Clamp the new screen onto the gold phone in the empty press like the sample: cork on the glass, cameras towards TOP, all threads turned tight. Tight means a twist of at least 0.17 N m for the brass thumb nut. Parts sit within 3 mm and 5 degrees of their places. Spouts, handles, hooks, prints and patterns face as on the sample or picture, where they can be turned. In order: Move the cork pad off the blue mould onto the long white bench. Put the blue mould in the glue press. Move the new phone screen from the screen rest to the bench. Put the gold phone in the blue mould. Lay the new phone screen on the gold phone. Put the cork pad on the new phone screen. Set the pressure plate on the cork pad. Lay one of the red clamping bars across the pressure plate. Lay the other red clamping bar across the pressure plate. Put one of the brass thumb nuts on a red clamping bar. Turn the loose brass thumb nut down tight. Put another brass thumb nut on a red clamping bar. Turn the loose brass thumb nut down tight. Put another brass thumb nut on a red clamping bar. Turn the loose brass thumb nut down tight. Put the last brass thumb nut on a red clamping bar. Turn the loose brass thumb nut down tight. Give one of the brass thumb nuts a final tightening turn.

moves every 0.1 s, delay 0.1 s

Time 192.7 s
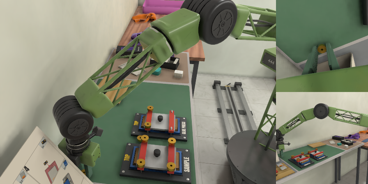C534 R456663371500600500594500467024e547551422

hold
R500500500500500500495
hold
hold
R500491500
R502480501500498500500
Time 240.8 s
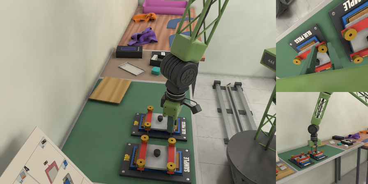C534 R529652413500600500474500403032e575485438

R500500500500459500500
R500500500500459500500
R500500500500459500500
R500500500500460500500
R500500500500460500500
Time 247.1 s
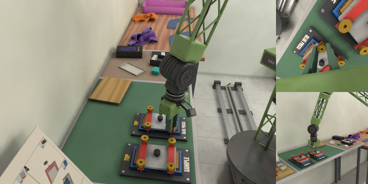C534 R528652412500600500423500436024e575486438

R501500499500541500500
R501501499500541500500
R501501499500541500500
R500501499500541500500
R500501499500541500500
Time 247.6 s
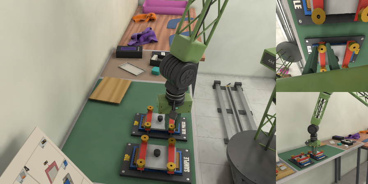C534 R528652412500600500400500500024e575486438

R500501499500541501500
R500501499500541501500
R500501499500541500500
R500501499500532500510
R500501499500515500508
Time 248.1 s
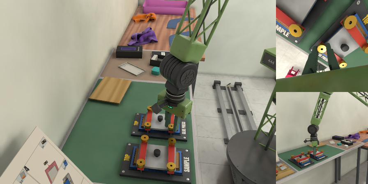C534 R528652412500600500431500572027e575486438

hold
hold
R500499500500491500500
R500500500500475500500
R500500500500463500500
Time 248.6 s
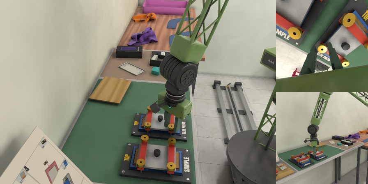C534 R528652412500600500421500562032e575486438

R500500500500459500500
R500500500500459500500
R500500500500459500500
R500500500500459500500
R500500500500460500500
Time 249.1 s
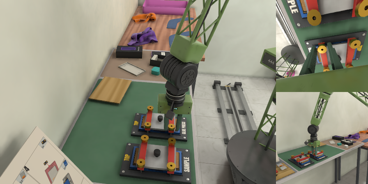C534 R528652412500600500400500497032e575486438

R500500500500460500500
R500500500500459500500
R500500501500459500500
R500500500500460500500
R500500500500460500500
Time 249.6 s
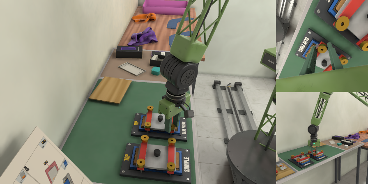C534 R528652412499600500431500428032e575486438

R500500500500459500500
R500500500500459500500
R500500500500460500500
R500500500501460500500
R500500500501459500500
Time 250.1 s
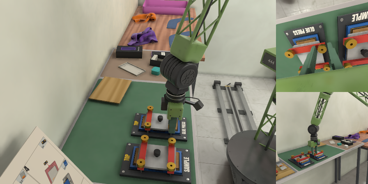C534 R528652412499600500508500400032e575486438

R500500500500459500500
R500500500500459500500
R500500500500460500500
R500500500500460500500
R500500500500459500500
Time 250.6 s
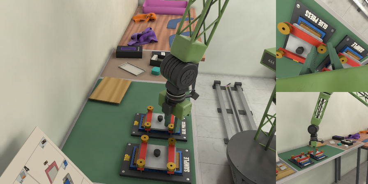C534 R528652412499600500575500434032e575486438

R500500500500459500500
R500500500501460500500
R500500500501460500500
R500500499500459500500
R500500500500459500500
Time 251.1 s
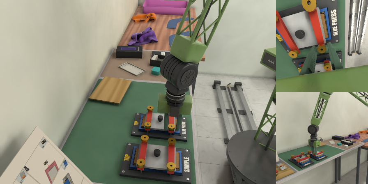C534 R528652412500600500600500498032e575486438

R500500501500459500500
R500500500500459500500
R500500500500460500500
R500500500500460500500
R500500500500459500500
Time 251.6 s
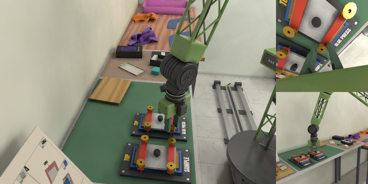C534 R528652412500600500573500568032e575486438

R500500500500459500500
R500500500500460500500
R500500500500460500500
R500500500500459500500
R500500500501460500500
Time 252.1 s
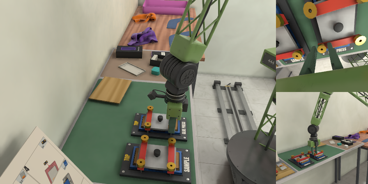C534 R528652412500600500505500600032e575486438

R500500500500472500500
R500500500500488500500
hold
R500500499500500500488
hold
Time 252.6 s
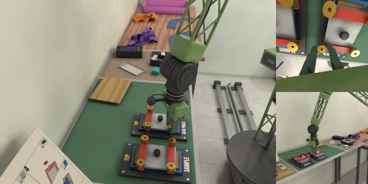C534 R528652412500600500472500596029e575486438

hold
hold
R500500500
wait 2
R500500500500517500500
R500500500500534500500
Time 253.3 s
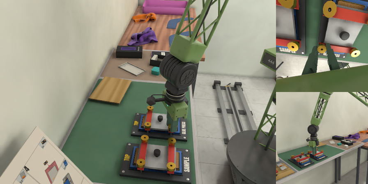C534 R528652412500600500482500598024e575486438

R500500500500540500500
R500500500500541500500
R500500500500541500500
R500500500500541500500
R500500500500541500500
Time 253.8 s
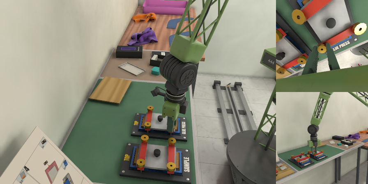C534 R528652412500600500555500583024e575486438

R500500500500540500500
R500500500500540500500
R500500500500541500500
R500500500500541500500
R500500500500540500500
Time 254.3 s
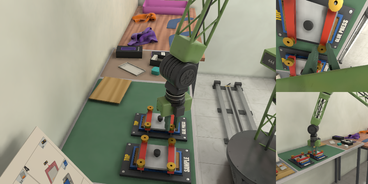C534 R528652412500600500598500521024e575486438

R500500500500540500500
R500500500500541500500
R500500500500541500500
R500500500500541500500
R500500500500541500500
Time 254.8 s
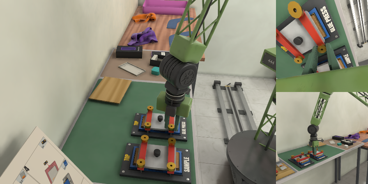C534 R528652412500600500585500447024e574486438

R500500500500540500500
R500500500500540500500
R500500500500541500500
R500500500500541500500
R500500500500540500500
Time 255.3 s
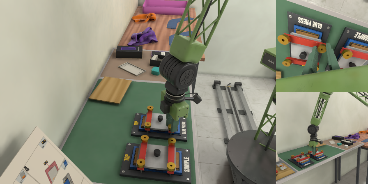C534 R528652412500600500524500403024e574486438

R500500500500540500500
R500500500500541500500
R500500500500541500500
R500500500500541500500
R500500500500540500500
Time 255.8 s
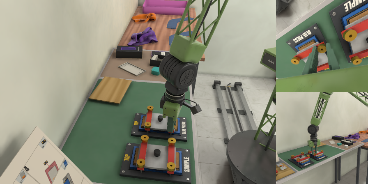C534 R528652412500600500449500414024e574486438

R500500500500540500500
R500500500500541500500
R500500500500541500500
R500500500500540500500
R500500500500540500500
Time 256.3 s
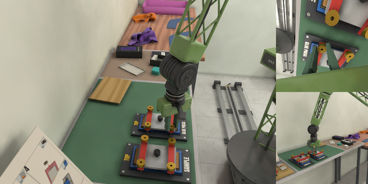C534 R528652412500600500404500473024e574486438

R500501500500541500500
R500501500500541500500
R500501500500541500500
R500501500500541500500
R500501500500540500500
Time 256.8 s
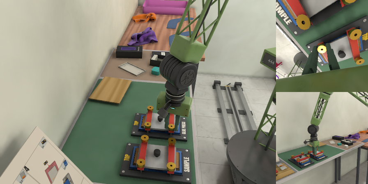C534 R528652412500600500413500549024e574486438

R500501500500535500510
R500501500500520500508
R500500500
R500499500500501500500
R500500500500495500500
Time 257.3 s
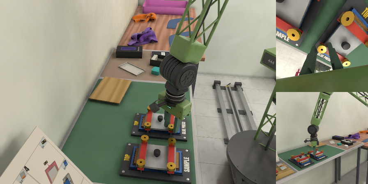C534 R528652412500600500433500574032e574486438

R500500500500479500500
R500500500500465500500
R500500500500460500500
R500500500500460500500
R500500500500460500500
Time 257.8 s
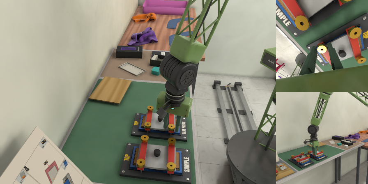C534 R528652412500600500405500532032e574486438

R500500500500459500500
R500500500500459500500
R500500500500460500500
R500500500500460500500
R500500500500459500500
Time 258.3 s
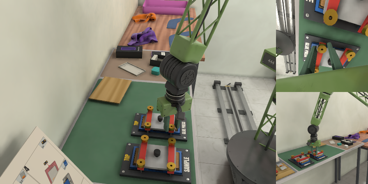C534 R528652412500600500413500450032e574486438

R500500500500459500500
R500500500500460500500
R500500500500460500500
R500500500500459500500
R500500500500459500500
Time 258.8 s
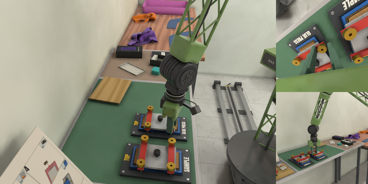C534 R528652412500600500473500404032e574486438

R500500500500459500500
R500500500500460500500
R500500500500460500500
R500500500501459500500
R500500500501459500500
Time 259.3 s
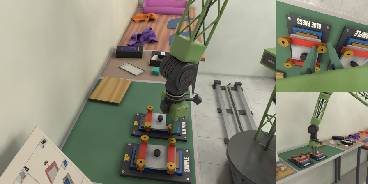C534 R528652412500600500541500409032e574486438

R500500499500460500500
R500500500500460500500
R500500500500459500500
R500500500500459500500
R500500500500460500500
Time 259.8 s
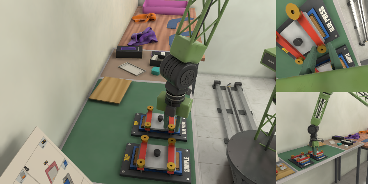C534 R528652412500600500593500463032e575486438

R500500500500460500500
R500500500500459500500
R500500500500459500500
R500500500500460500500
R500500500500460500500
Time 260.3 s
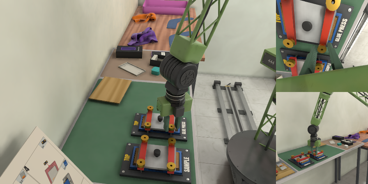C534 R528652412500600500589500545032e574486438

R500500500500459500500
R500500500500460500500
R500500500500473500500
hold
hold
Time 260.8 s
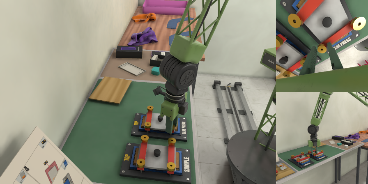C534 R528652412500600500552500585032e574486438

R500500500500500500485
hold
hold
hold
hold
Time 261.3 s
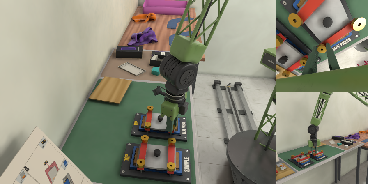C534 R528652412500600500552500585024e574486438

R500500500500500500492
hold
hold
R500500500500517500500
R500500500500534500500
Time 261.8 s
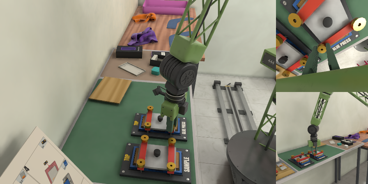C534 R528652412500600500560500580024e574486438

R500500500500540500500
R500500500500540500500
R500500500500540500500
R500500500500540500500
R500500500500540500500
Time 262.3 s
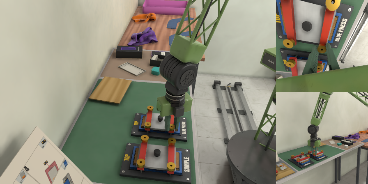C534 R528652412500600500599500516024e574486438

R500500500500540500500
R500500500500541500500
R500500500500541500500
R500500500500540500500
R500500500500540500500
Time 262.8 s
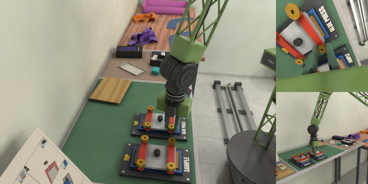C534 R528652412500600500586500449024e574486438

R500500500500540500500
R500500500500540500500
R500500500500540500500
R500500500500535500500
R500500500500525500500
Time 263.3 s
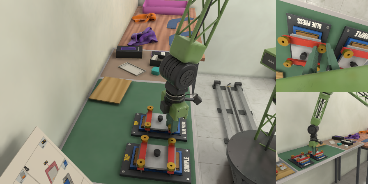C534 R528652412500600500529500404024e574486438

R500500500500517500500
R500500500500513500500
R501500500500513500500
R501500500500513500500
R500500500500513500500
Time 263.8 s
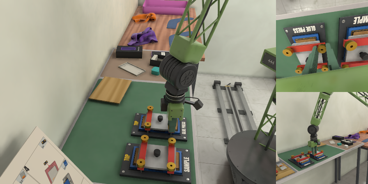C534 R528653412500600500495500400024e574486438

R500500500500514500500
R500500500500520500500
R501500500500531500500
R501500500500535500500
R500500500500523500500
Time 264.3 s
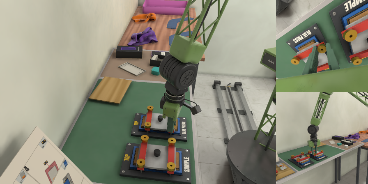C534 R528653412500600500451500413024e574486438

hold
R500500500500502500500
hold
hold
R500500500500517500500
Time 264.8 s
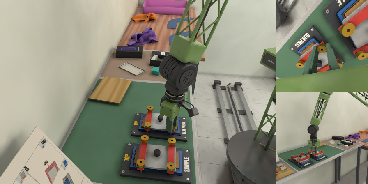C534 R528653412500600500445500417024e574486438

R500500500500534501500
R500500500500531501500
R500500500500516500500
hold
hold
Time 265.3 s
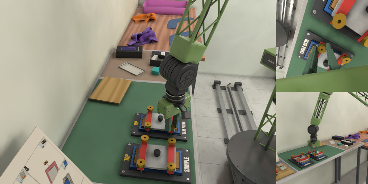C534 R528653412500600500418500443024e574486438

R500500500500501500510
R500500500500501500509
hold
hold
hold
hold
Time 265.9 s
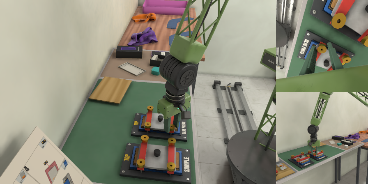C534 R528653412500600500418500443033e574486438

R500492501500498500500
R498485503500494500500
R494484509500483500500
R489489515500473500500
R488493518500469500500
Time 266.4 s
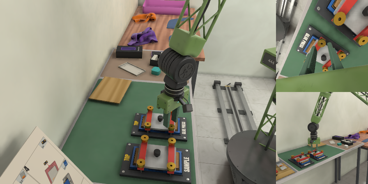C534 R526647415500600500429500429033e576483440

R488496519500468500500
R488498518500467500500
R488498518500467500500
R488498518500467500500
R488498518500467500500
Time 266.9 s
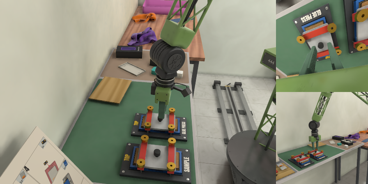C534 R520645425500600500483500401033e573482448

R488498519500467500500
R488498518500467500500
R487499518500467500500
R488502518500468500500
R490511516501473500500
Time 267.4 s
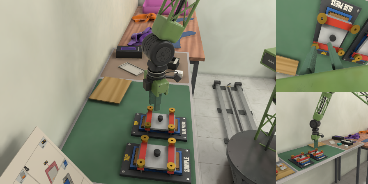C534 R512645436500600499550500413033e569482457

R492519512501479500500
R495519506500488500500
R499513502
R500507500500499501500
hold
